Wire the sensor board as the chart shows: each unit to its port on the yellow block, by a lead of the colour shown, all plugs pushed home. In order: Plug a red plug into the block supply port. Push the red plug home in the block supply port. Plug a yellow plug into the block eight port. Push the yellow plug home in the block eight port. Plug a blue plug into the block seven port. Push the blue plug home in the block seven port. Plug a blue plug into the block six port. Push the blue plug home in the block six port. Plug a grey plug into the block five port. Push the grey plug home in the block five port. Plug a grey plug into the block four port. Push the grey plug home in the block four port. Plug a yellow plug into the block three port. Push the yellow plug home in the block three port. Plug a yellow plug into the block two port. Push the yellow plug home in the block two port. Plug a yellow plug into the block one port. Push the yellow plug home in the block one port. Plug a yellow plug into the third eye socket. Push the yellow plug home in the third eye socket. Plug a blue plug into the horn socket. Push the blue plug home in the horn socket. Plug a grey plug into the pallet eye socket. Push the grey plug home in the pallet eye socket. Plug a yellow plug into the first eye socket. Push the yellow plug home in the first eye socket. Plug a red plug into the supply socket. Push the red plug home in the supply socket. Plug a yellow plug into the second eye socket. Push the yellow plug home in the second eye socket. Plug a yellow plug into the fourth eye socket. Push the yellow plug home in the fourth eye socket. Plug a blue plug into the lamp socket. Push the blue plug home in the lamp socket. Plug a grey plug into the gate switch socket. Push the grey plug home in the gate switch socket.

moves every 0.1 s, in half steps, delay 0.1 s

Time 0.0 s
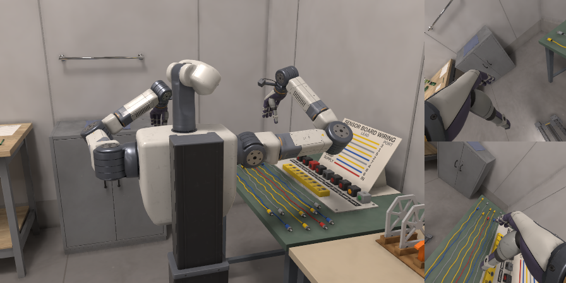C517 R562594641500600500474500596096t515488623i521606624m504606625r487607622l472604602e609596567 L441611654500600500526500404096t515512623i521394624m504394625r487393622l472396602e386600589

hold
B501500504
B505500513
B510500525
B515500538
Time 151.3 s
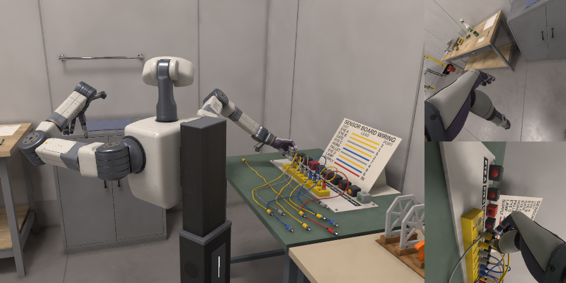C517 R604662694547556432582499557000t514539624i516559626m506543574r490540566l478539559e502584684 L349611637500600500580500440096t515512623i521394624m504394625r487393622l472396602e346600552

R500520500t502508498i502489497m500500497l501500497
R500518500t502509497i502488496m500500497r500500497
Rt502510497i502487496m500500497l500500498
Rt502511496i502486495m500500497r500501498l500501498
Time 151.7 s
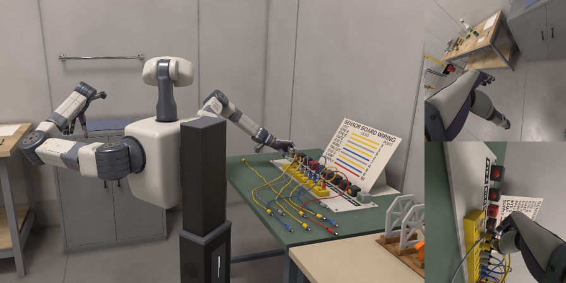C517 R604663694548555432582499557000t514539624i516558626m506544571r490540563l479540556e503585684 L349611637500600500580500440096t515512623i521394624m504394625r487393622l472396602e346600552

R500514500t502512496i502485495m500500497r500501498
R500512500i503485495
R500510500t502507497i502490496m500499500r499500500
R500506500t501497500i500500499m500499503r500499503l501499503
R499502501t501490501i499506500m500498504r500498504l500499504
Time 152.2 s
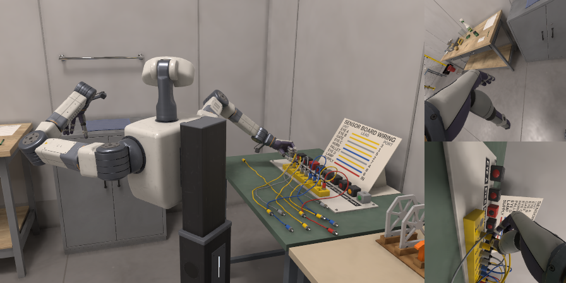C517 R604663694548556432582499557000t514539624i516558626m506543568r490541560l479541554e503585684 L349611637500600500580500440096t515512623i521394624m504394625r487393622l472396602e346600552

R496498504t501489501i499507500m500499504l500500503
R491492511i499507500m500500502r500500502l500500502
R487486515t500497500m500501502
R479476527503500503500i500501500r500501501
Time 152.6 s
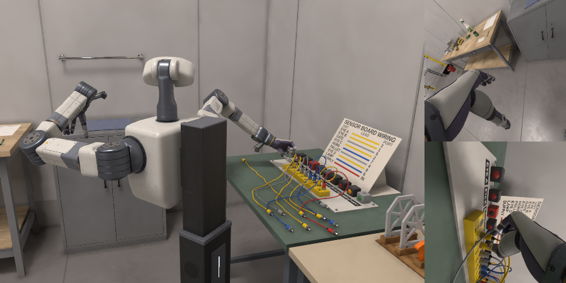C517 R603662696547556432582500557011t515528625i515565625m506542572r490539564l479540558e502583684 L350611638500600500580500440096t515512623i521394624m504394625r487393622l472396602e346600552

R471468534507500504500m500501502r500501501l500499501
R466462534520502509500
R464462527530506513500
R464462524535506516500
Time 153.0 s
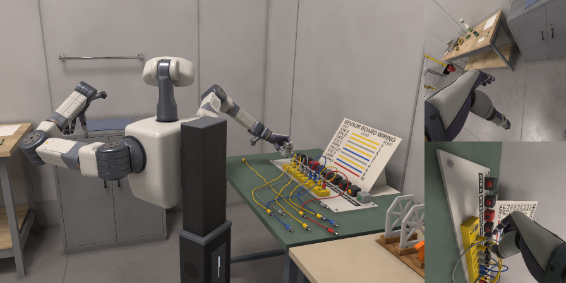C517 R597657702545562436583499556012t515528625i515566625m506543574r490540565l479539559e499577683 L350611638500600500580500440096t515512623i521394624m504394625r487393622l472396602e346600552

R464462521532506516500
R462464521532506516500
R460468519534506517500
R457476519534506517500
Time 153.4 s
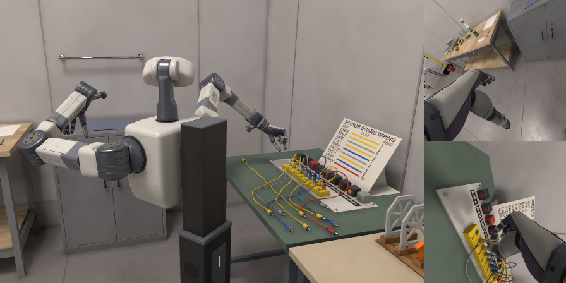C517 R589649707534581452585495552012t515528625i515566625m506543574r490540566l479539559e497563678 L350611637500600500580500440096t515512623i521394624m504394625r487393622l472396602e346600552

R453484521534506517500
R452494522532506516500
R450500524534508514500
R452504522535506516500
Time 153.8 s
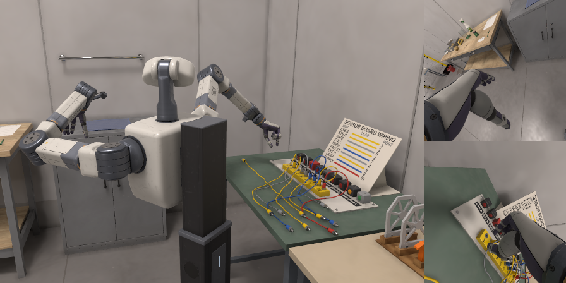C517 R579646712522594473588493547012t515528625i515566625m506543574r490540566l479539559e495552673 L350611637500600500580500440096t515512623i521394624m504394625r487393622l472396602e346600552

R452510522534506517500
R452514522534506517500
R453518521534506517500
R455520519532506516500
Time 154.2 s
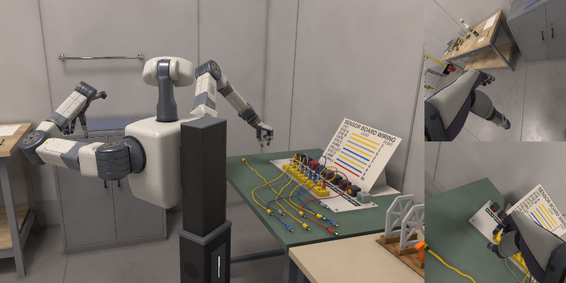C517 R567649719508600500592493540012t515528625i515566625m506543574r490540566l479539559e492548670 L350611637500600500580500440096t515512623i521394624m504394625r487393622l472396602e346600552

R455524519532506516500
R456528518535506516500
R457532517535506516500
R460536517532506516500
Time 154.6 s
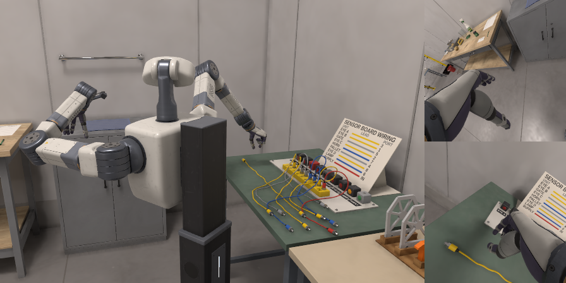C517 R558653723498597522594494534012t515528625i515566625m506544574r490540566l479539559e490549671 L350611637500600500580500440096t515512623i521394624m504394625r487393622l472396602e346600552

R462540515534504517500
R465544515534504517500
R466546514532506516500e520534520
R470548512530506513500
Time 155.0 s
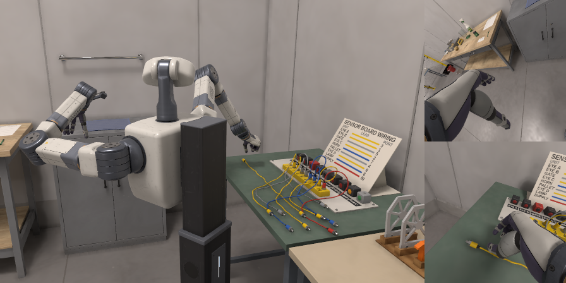C517 R549661728488588546595497530012t515528625i515566625m506543574r490540566l479539559e490554674 L350611637500600500580500440096t515512623i521394624m504394625r487393622l472396602e346600552

R476542510521504510500
R486526506511502506500
R494508503
hold
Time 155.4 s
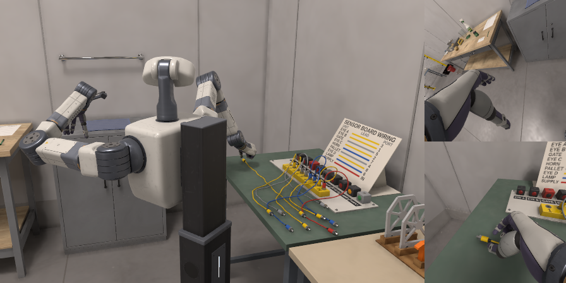C517 R544669731484579559596500526012t515528625i515566625m506543574r490540566l479539559e493561678 L350611638500600500580500440096t515512623i521394624m504394625r487393622l472396602e346600552

hold
hold
hold
hold
R500508511
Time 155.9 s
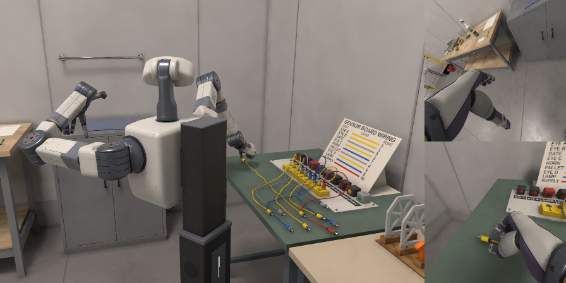C517 R544669731484579560596500526012t515528625i515566625m506543574r490540566l479539559e493561678 L350611638500600500580500440096t515512623i521394624m504394625r487393622l472396602e346600552

R500518523
R503524528
R503526528
R503526520
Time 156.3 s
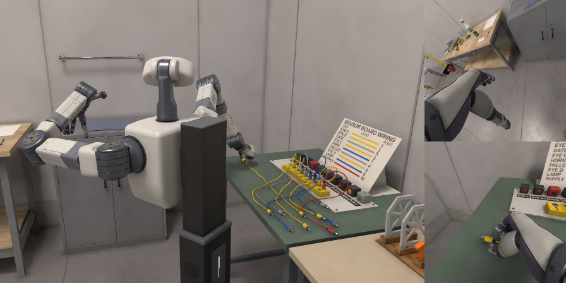C517 R544672735484579560596500526012t515528625i515566625m506543574r490540566l479539559e494565680 L350611637500600500580500440096t515512623i521394624m504394625r487393622l472396602e346600552

R501522513
R500518506
R500514500e511510503
R499508501e511504500
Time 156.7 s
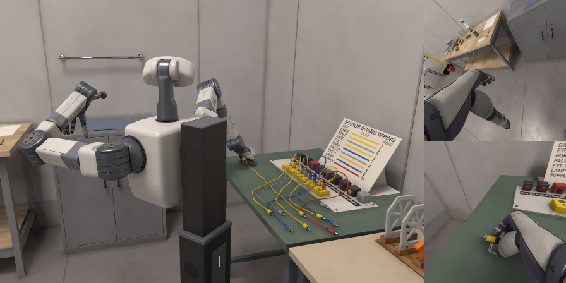C517 R544677738484579559596500526012t515528625i515566625m506543574r490540566l479539559e494570681 L350611637500600500580500440096t515512623i521394624m504394625r487393622l472396602e346600552

Re506502500
hold
hold
Rt499505500i500495500
hold
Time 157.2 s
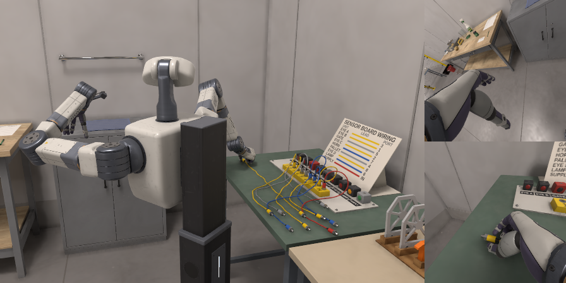C517 R544677738484579560596500526011t516529624i515566625m506543574r490540566l479539559e496570681 L350611637500600500580500440096t515512623i521394624m504394625r487393622l472396602e346600552

Rt499505500i500495500
Rt499505500i501495500
Rt499505500i501495500
Rt499504499i501496499
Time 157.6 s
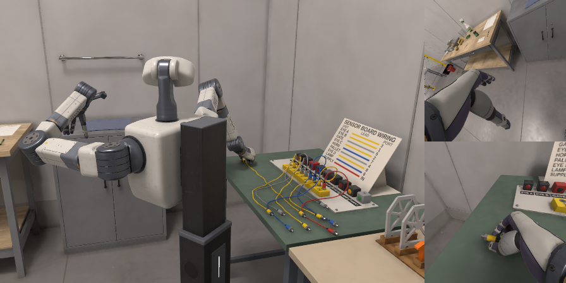C517 R544677738484579560596500526005t516533625i515561626m506544574r490540566l479539559e496570681 L350611637500600500580500440096t515512623i521394624m504394625r487393622l472396602e346600552

Rt499510496i501490496m500500498r500500498l500501498
Rt500517493i502484493m500500497r500500497l501500497
Rt501518493i503483493m500500497l501501497
Rt500519494i503484494m500500497r500500497l501501497
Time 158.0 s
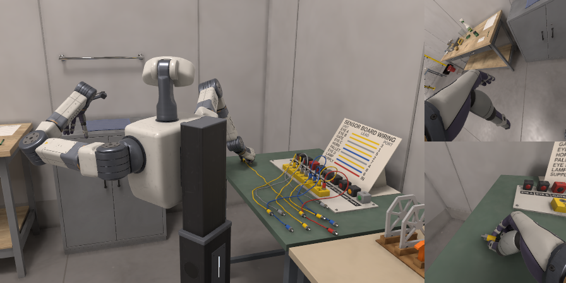C517 R544677738484579560596500526003t517534624i516559625m506544573r490540564l479539558e496570681 L349611637500600500580500440096t515512623i521394624m504394625r487393622l472396602e346600552

Rt500518494m500500497r500500497
R501500499m500500497l500500498
R501488499m500500497r499500497l500500498
R501470499t500515495i502486495m500500497l500500498
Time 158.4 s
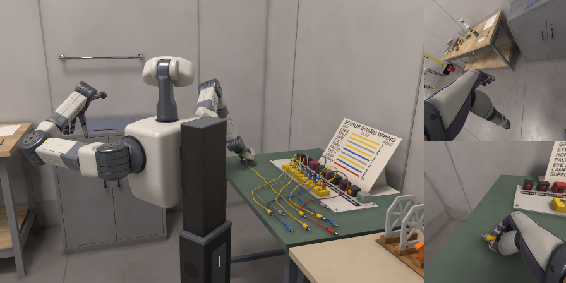C517 R544677738484579560596500526002t517534624i516559625m507544569r491540560l479540555e496570681 L349611637500600500580500440096t515512623i521394624m504394625r487393622l472396602e346600552

R501450499490496496500t500509497i501491497m500500497r500501497l500501498
R503438494480496491500t501508498i501493498m500500497r500501498l500501498
R504432493473496487500m500500497
R509434492470494484500m500501498r500501499l500501499
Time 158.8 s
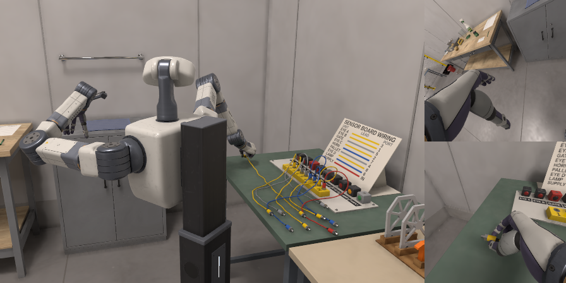C517 R544669737485583554596499528003t516534624i516559625m507544565r490541557l479541552e492562679 L350611638500600500580500440096t515512623i521394624m504394625r487393622l472396602e346600552

R514438486468494484500i501491497r500502499
R519440482466494483500i501492498
R524446476466494483500
R529452472468494484500
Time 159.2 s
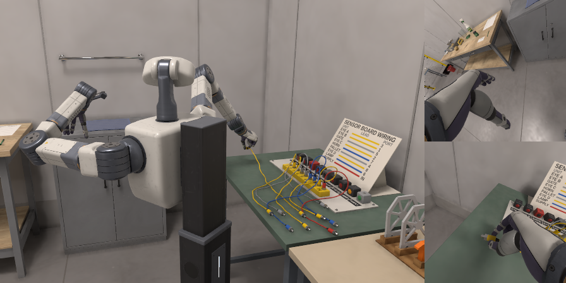C517 R547655733494594532594495533003t516534625i516560625m507545563r490543556l478542551e485552673 L350611638500600500580500440096t515512623i521394624m504394625r487393622l472396602e346600552

R534462466466494486500
R539472462466494486500
R541480462468494484500t501508498
R544486462466494483500
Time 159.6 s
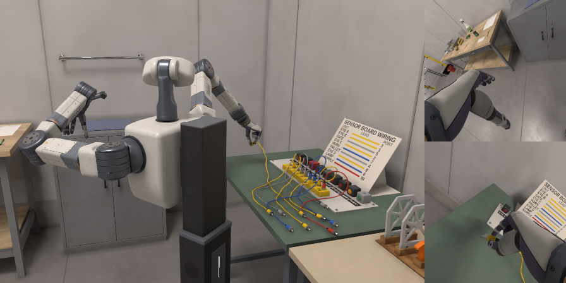C517 R556647724505600505592493539003t516534624i516560626m507545563r490543556l478542551e485547669 L350611637500600500580500440096t515512623i521394624m504394625r487393622l472396602e346600552

R547490465466494483500
R550494465468494484500e504518513
R553496468468494484500
R555498474468494484500
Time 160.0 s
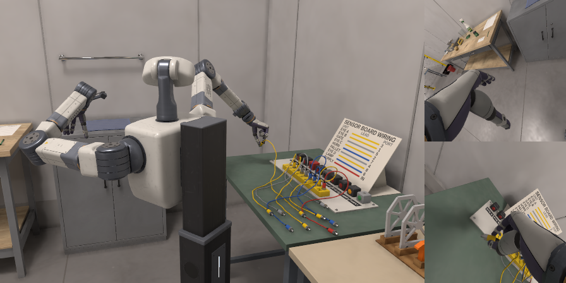C517 R565645716516598484589493544003t516534625i516560626m507545563r490543556l478542551e486548670 L350611637500600500580500440096t515512623i521394624m504394625r487393622l472396602e346600552

R557502478466494483500
R557504481468496484500t501509497i501491497
R558506482468496484500t501510497i501489496
R560508484468494484500t501508497i501491497
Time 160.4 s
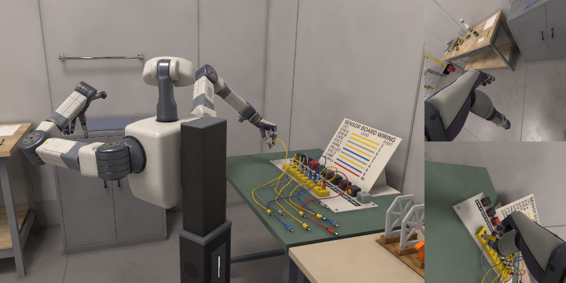C517 R578644710528588462587494550003t516534625i516560626m507545563r490543556l478542551e490555675 L350611637500600500580500440096t515512623i521394624m504394625r487393622l472396602e346600552

R561514485466494483500t501510496i501490496
R559520489468494484500t502513496i502488496
R555530491468494484500t501514495i502487495m500500499
R550538491469494486500t500509498i501492498
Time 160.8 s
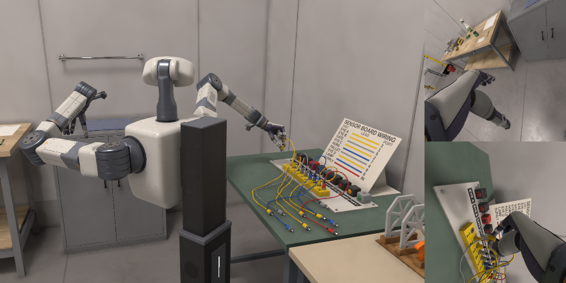C517 R591647706539573444584497554003t517534624i516559625m507545563r490543556l478542551e495566680 L350611637500600500580500440096t515512623i521394624m504394625r487393622l472396602e346600552

R540546492476494487500t500507498
R528548495483496491500
R516538499490498496500m500500501
R506526500
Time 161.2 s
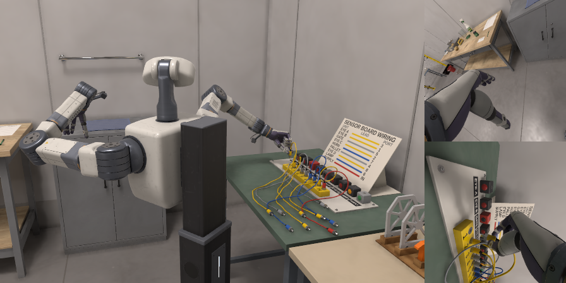C517 R600655704547557433582500557003t517534624i516560626m507545562r490543556l478542551e501580684 L350611638500600500580500440096t515512623i521394624m504394625r487393622l472396602e346600552

R501514499
hold
hold
hold
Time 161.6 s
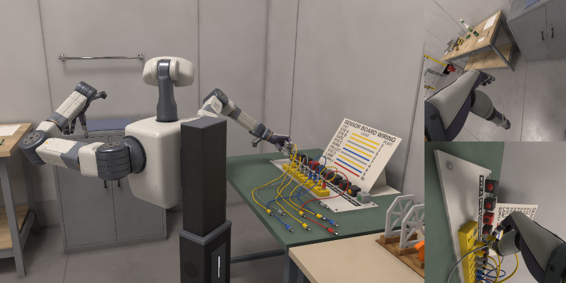C517 R601659704547556432582500558003t517534624i516560626m507545563r490543556l478542551e502583684 L350611637500600500580500440096t515512623i521394624m504394625r487393622l472396602e346600552

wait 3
R500506503
R501514504
R503520503
R501520501
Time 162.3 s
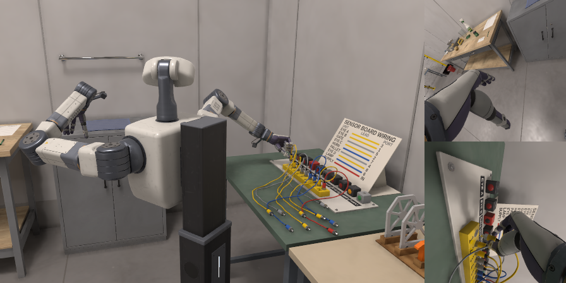C517 R601660704547556432582500558003t517534624i516560626m507545563r490543556l478542551e503584684 L350611637500600500580500440096t515512623i521394624m504394625r487393622l472396602e346600552

R500516500
R499510501
R499508501
R500506500
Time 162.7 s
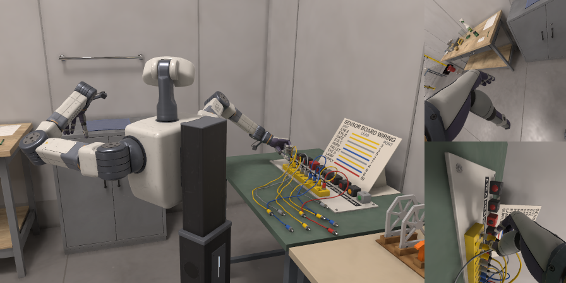C517 R601663705547556432582500558003t517534624i516560626m507545563r490543556l478542551e503587684 L350611637500600500580500440096t515512623i521394624m504394625r487393622l472396602e346600552

hold
R500504500
Rt501509497i502490496
Rt501511497i502488496
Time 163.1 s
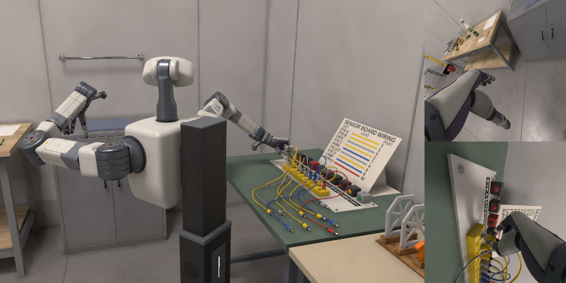C517 R601664705547556432582500558003t516534624i516560626m507545563r490543556l478542551e504587684 L350611637500600500580500440096t515512623i521394624m504394625r487393622l472396602e346600552

Rt501513496i502487495
Rt502515496i503485495m500500499
Rt502516495i503483494
Rt502517494i503483493
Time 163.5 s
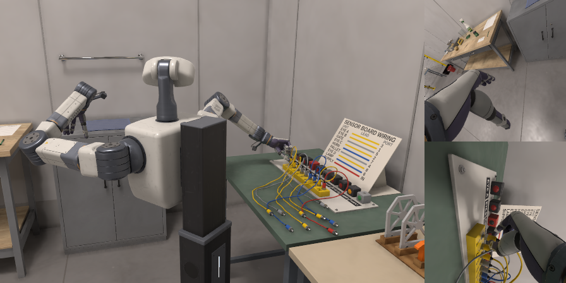C517 R601664705547556432582500558003t516535624i516559625m507545563r490543556l478542551e504587684 L350611637500600500580500440096t515512623i521394624m504394625r487393622l472396602e346600552

R501502499i502482493
hold
R501504499
R501506499
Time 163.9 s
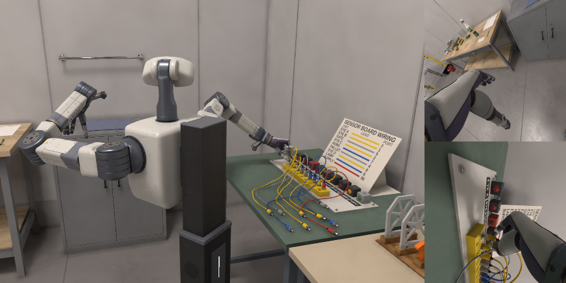C517 R601664705547556432582500558002t516535624i516559625m507545562r490543556l478542551e504587684 L349611637500600500580500440096t515512623i521394624m504394625r487393622l472396602e346600552

R501508499
R501510499
hold
hold
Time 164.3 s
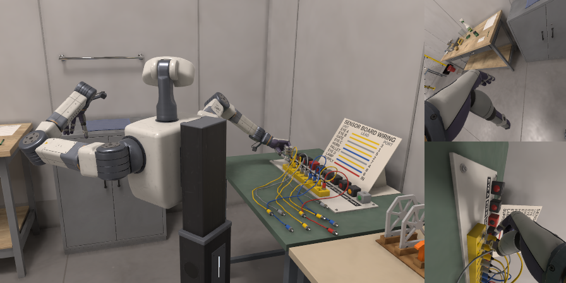C517 R601665704548556432582500558002t516535624i516559625m507545562r490543556l478542551e504588684 L349611637500600500580500440096t515512623i521394624m504394625r487393622l472396602e346600552

hold
R500504500500500500500t502508497i502491497
R499502499t500499500i500499500
R500494497t500498500i500502500
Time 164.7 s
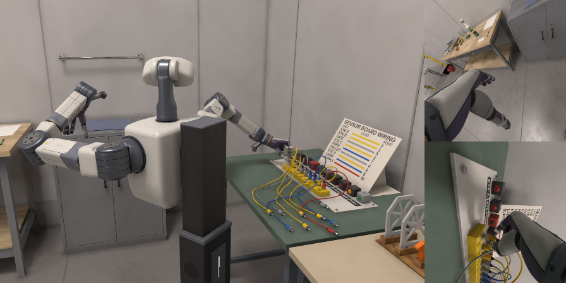C517 R601665704548556432582500558003t516534624i516559625m507545562r490543556l478542551e504588684 L349611637500600500580500440096t515512623i521394624m504394625r487393622l472396602e346600552

R501484496t500496500i500504500
R501476496
R500478497
R500486500t499498500i499501500m500499504r500499502l500498502
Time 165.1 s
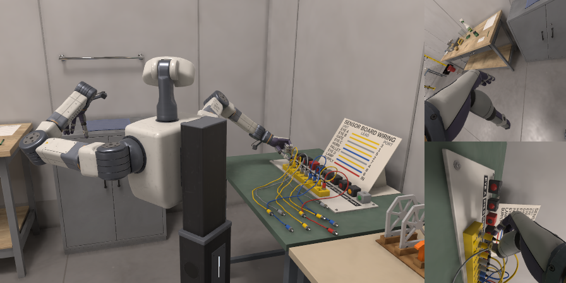C517 R601662704548556432582500558009t516531624i516563625m507545562r490543556l478542551e503586684 L350611637500600500580500440096t515512623i521394624m504394625r487393622l472396602e346600552

Ri499501500r500498506l500499503
R500500500m500499508r500499505l501498506
Rm499500505r500499503l500500504
Rr500500502l500500502
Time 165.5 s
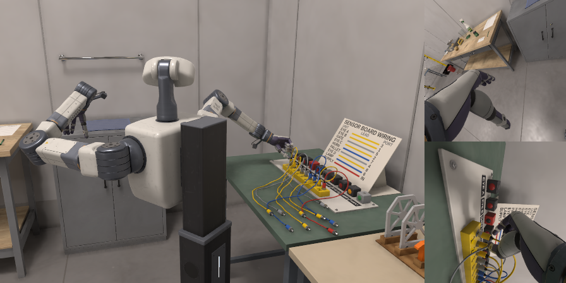C517 R601661704548556432582500558010t515529624i515565626m507543569r490541561l479540556e502585684 L350611638500600500580500440096t515512623i521394624m504394625r487393622l472396602e346600552

Rm500500502r500500502l500500502
Rt500504500i501494500m500500504r500499504l501499503
Rm500500504
R499502499t500504500i501494500
Rt500504500i500494500
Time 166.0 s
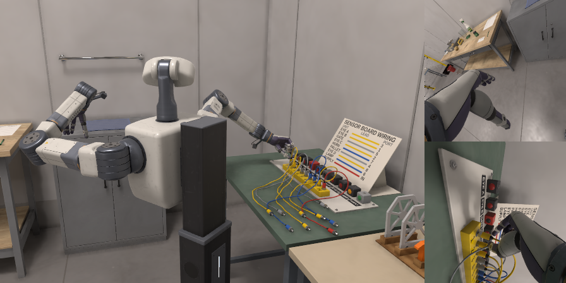C517 R601661704548556432582500558005t515532624i516561626m506543573r490540565l479539559e502585684 L350611637500600500580500440096t515512623i521394624m504394625r487393622l472396602e346600552

Ri500495500
R500502500t500504500i500499499
R501506501t500504500i500500499
R501510501t500504500
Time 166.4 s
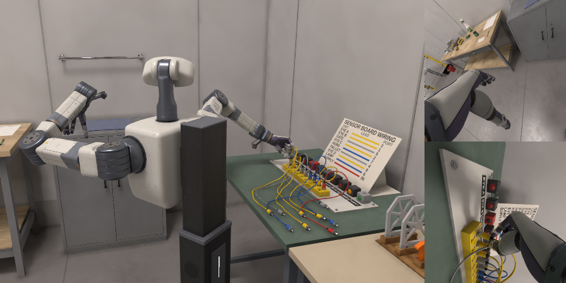C517 R601661703548556432582500558000t515536624i516556626m506543574r490540566l479539560e502585684 L350611637500600500580500440096t515512623i521394624m504394625r487393622l472396602e346600552

R500512503t501503499i501495499
R499516501t501508497i502487496m500500497r500501498l500500498
R499518501t503515494i504480492r500500497
R499520501t503516494i504480492m500500497l501500497
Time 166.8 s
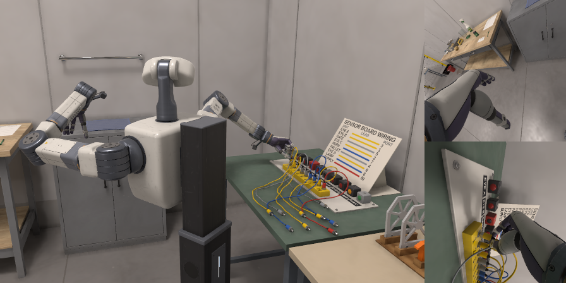C517 R601662704548556432582499558000t514538624i516557625m506544573r490540565l479539559e503587685 L349611637500600500580500440096t515512623i521394624m504394625r487393622l472396602e346600552

R500520500t502512496i502485495m500500497r500500497
R497520500t499506498i496491497m500500497r500500497l501500498
Rt498506498i495493497m500500497l500500498
Ri499491497r499501499l500501499
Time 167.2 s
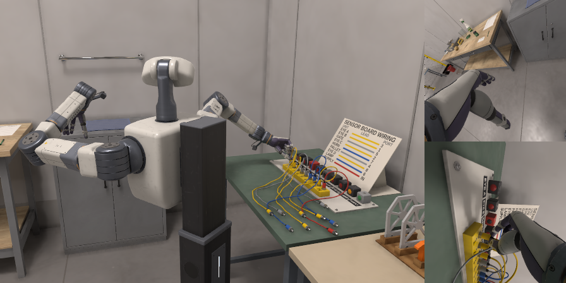C517 R601663704549556433581499558000t515538624i518556626m506544569r491540561l479539556e503588685 L349611637500600500580500440096t515512623i521394624m504394625r487393622l472396602e346600552

hold
Ri501492498m500500501
R500510497t502502499i501495498m500500502r500500501l500500501
R500506497t502496500i500503499r500500503l500499502
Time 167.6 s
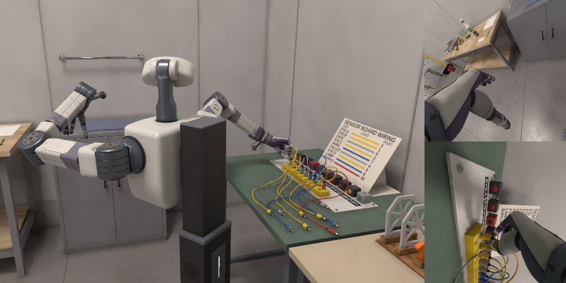C517 R601663704549556433581499558000t514538624i516557626m506544568r490541561l479540555e503588685 L349611637500600500580500440096t515512623i521394624m504394625r487393622l472396602e346600552

R499502499t501491501i499508500m500500502r500500504l500499504
R496498501t501491501i499509500m500500502l500499503
R493492507i499508500m500500502r500500502
R490486513i500503500m500500502r500500502
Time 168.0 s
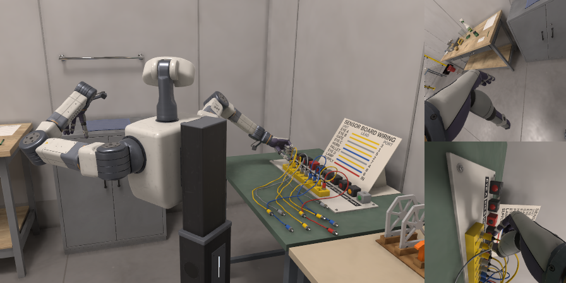C517 R601663704548556432582500558008t515530624i515563625m506544571r490541564l478539559e502587684 L350611638500600500580500440096t515512623i521394624m504394625r487393622l472396602e346600552

R480472514m500500502
R470458507497502497500i500499500m500500502
R466450480489504494500
R471448450480506491500
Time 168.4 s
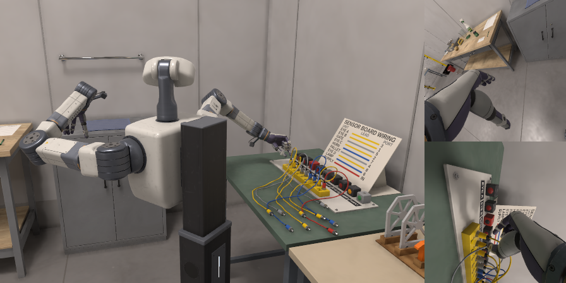C517 R597657707548556432582500557012t515528625i515566625m506544573r490540566l478539559e499583684 L350611638500600500580500440096t515512623i521394624m504394625r487393622l472396602e346600552

R475450429476506487500
R480452419475508486500
R480450416476508487500
R478450418476508487500
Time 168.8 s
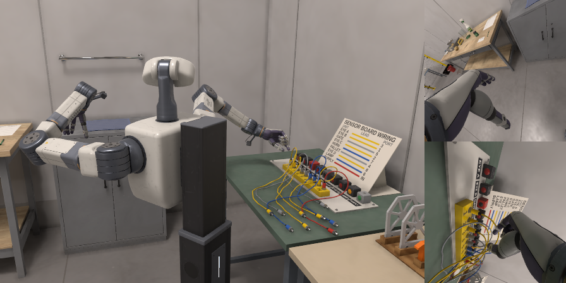C517 R591646692549540422584502554012t515528625i515566625m506544574r490540566l478539559e487578684 L350611637500600500580500440096t515512623i521394624m504394625r487393622l472396602e346600552

R475446418475510486500
R475446421475512486500
R474444422478512486500
R472444423478512486500
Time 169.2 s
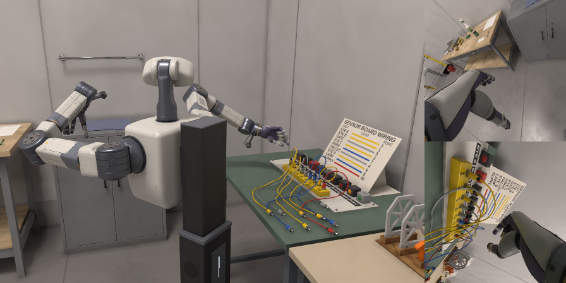C517 R586634675546521414588502548012t515528625i515566625m506544574r490540566l478539559e476577683 L349611637500600500580500440096t515512623i521394624m504394625r487393622l472396602e346600552

R468442425476512484500
R467442426476512484500
R464440426478512486500
R464440429478514486500
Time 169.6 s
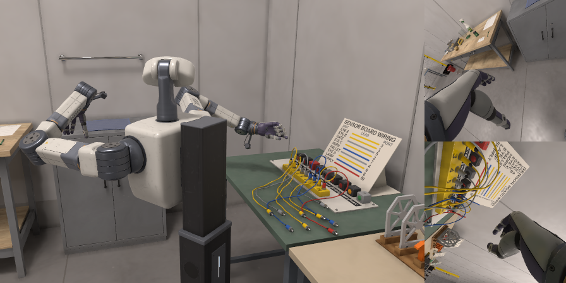C517 R579621658540501408592499540012t515528625i515566625m506544574r490540566l478539559e466578681 L350611637500600500580500440096t515512623i521394624m504394625r487393622l472396602e346600552

R462442430480514486500
R464444432480514486500
R468450439482512487500
R474458450486510489500
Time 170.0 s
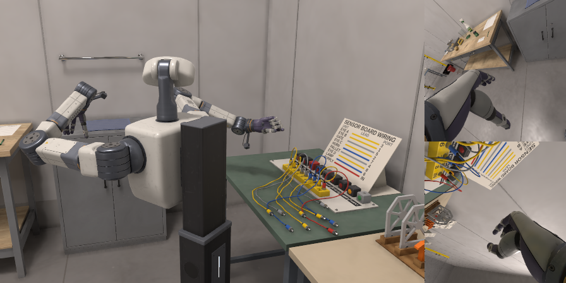C517 R571607643531483406595495532012t515528625i515566625m506544574r490540566l478539559e458580679 L350611637500600500580500440096t515512623i521394624m504394625r487393622l472396602e346600552

R483476472490506493500
R494492491
R500500500
hold
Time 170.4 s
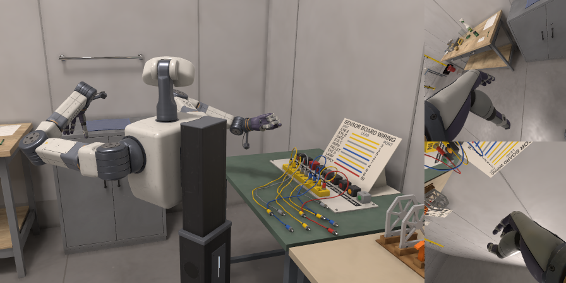C517 R567601636525475407596492528012t515528625i515566625m506544574r490540566l478539559e455582678 L349611637500600500580500440096t515512623i521394624m504394625r487393622l472396602e346600552

hold
hold
R500498500 L500496500
R500488500e503480500 L500488500e500488500
R500474500e503466500 L500474500e500472500
